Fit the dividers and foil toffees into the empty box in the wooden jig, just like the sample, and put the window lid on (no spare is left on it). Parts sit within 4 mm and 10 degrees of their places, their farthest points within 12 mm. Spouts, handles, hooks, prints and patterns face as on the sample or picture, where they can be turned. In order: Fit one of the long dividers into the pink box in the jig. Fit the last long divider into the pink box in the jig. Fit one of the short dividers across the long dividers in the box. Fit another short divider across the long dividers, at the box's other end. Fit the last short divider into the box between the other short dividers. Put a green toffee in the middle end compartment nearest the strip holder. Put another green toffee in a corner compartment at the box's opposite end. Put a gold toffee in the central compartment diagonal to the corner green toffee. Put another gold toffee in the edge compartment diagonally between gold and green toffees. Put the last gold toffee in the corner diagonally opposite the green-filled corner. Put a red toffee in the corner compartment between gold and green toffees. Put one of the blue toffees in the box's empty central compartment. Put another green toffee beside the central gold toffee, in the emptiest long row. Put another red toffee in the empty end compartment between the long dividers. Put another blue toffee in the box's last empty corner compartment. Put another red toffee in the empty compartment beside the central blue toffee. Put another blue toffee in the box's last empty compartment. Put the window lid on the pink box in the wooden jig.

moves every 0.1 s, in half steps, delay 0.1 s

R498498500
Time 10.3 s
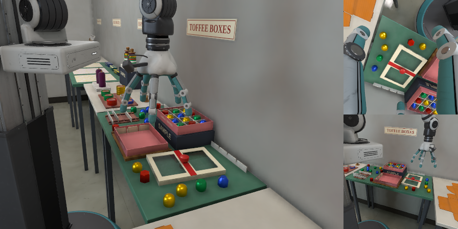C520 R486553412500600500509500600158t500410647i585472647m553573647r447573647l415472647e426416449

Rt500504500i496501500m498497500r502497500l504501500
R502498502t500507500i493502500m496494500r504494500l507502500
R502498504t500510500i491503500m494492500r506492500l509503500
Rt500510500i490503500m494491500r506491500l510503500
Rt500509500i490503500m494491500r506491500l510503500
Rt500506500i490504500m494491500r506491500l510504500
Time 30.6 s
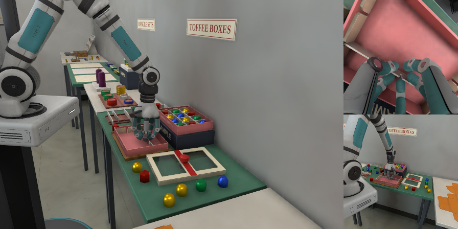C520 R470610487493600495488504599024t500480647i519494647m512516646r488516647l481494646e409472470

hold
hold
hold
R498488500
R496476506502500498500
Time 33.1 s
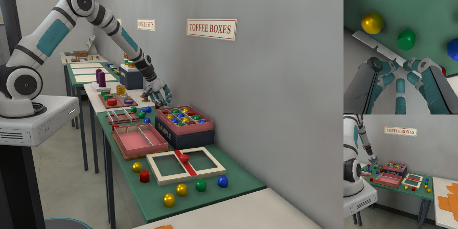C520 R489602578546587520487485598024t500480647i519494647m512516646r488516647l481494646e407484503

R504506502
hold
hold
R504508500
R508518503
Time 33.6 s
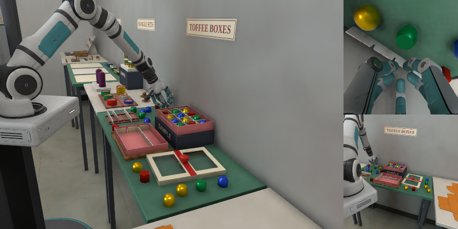C520 R491603579547586520487484598024t500480647i519494647m512516646r488516647l481494646e408487505

R512524505500500498500
R514524505
R512522505
R508516503
R506508502
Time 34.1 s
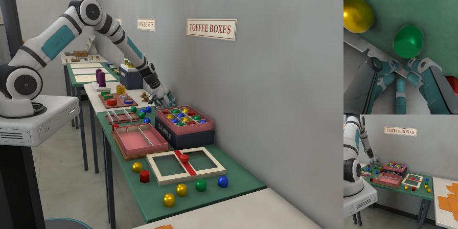C520 R494610581547586520487484598023t500480647i519494647m512516646r489515646l482493646e412492508

R504504500t500502500i498500500m499499500r500500501l499501501
R504504500t500505500i495501500m497496500r501497501l502502501
R502506500t500505500r498501501
R502506500t500505500i495502500m497496500l497501501
R502508498t500505500i495502500m496496500
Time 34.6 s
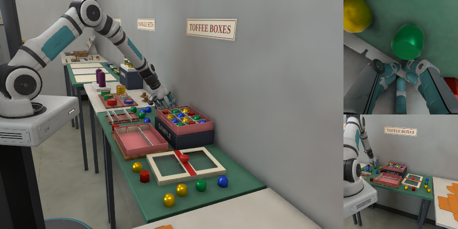C520 R495611581548585521487484598017t500484647i515495647m511513647r491514646l485494646e412493509

Rt500500499i495502499m495496499
Rt500500499i494502499m495495499
R502508500500500502500i494502500m494495499
hold
Ri493503502m494495500
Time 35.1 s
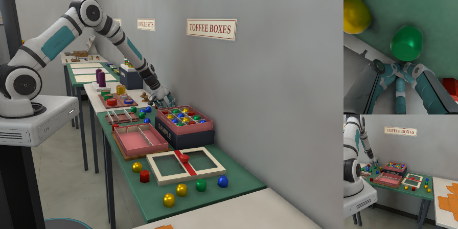C520 R494611581548585521486484598014t500484647i509496648m509509648r489514646l483494646e412493509

Rm493494501
Rt500504498i492504494m493494495r503496498l505502498
Rt500506497i490506490m491493492r505494497l507502497
hold
Rt500506497i492505492m492491491r504495497l506502497
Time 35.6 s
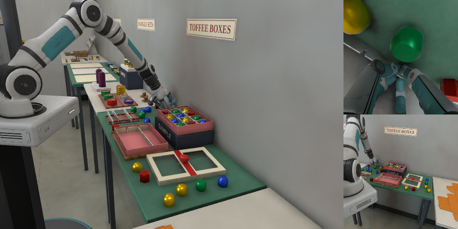C520 R495612581548585521487484598009t500486646i504497647m506508649r491511645l486495645e413493509

Rt500506497i491505493m492490492r504495497l506502497
Rt500507497i490505493m491488491r504494496l507502496
Rt500508496i489505492m490487490r505493495
Rt500508496i488505491r506492495l509503495
R500492498t500509495i486506490m489486488r506491494
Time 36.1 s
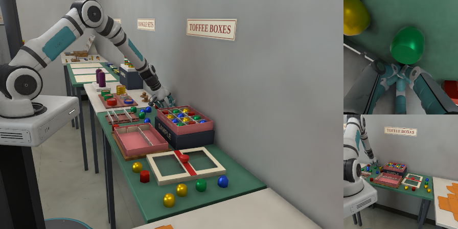C520 R495613581547586520487484598008t500487645i504497646m507508648r492511644l487496644e413494509

R498482498m489485488l510503494
R489464493500500502500
R475442486498500504500
R452436473496500506500
R431446461497500508500
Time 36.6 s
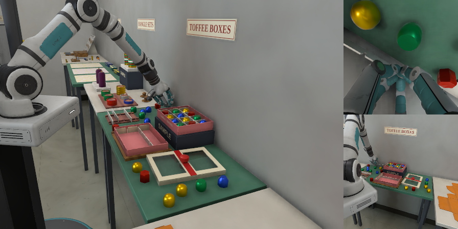C520 R491603579546587520487484598008t500487645i504498646m506508647r492510644l488496644e410489506

R420464449495500512500
R418484441495502514500
R419496435495502514500
R421498431495500512500
R427498425493500513500
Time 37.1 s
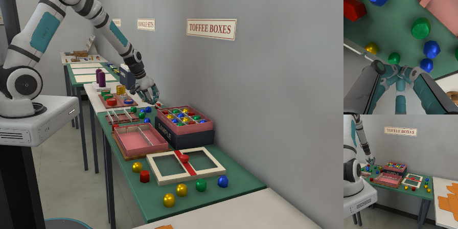C520 R470597564536592516489487599008t500487645i504498646m506508647r492510644l488496644e398475495

R434500418493500515500
R442500414495500514500
R450500409495500514500
R459498405493500515500
R469498402493500515500
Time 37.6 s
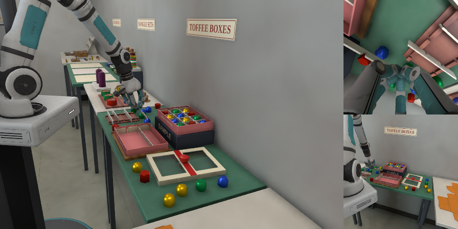C520 R455598544526596512490490599008t500487645i504498646m506508647r492510644l488496644e389467482

R479500399493500513500
R487500397493500513500
R497498396493500515500
R505498397493500513500
R513500399493500513500
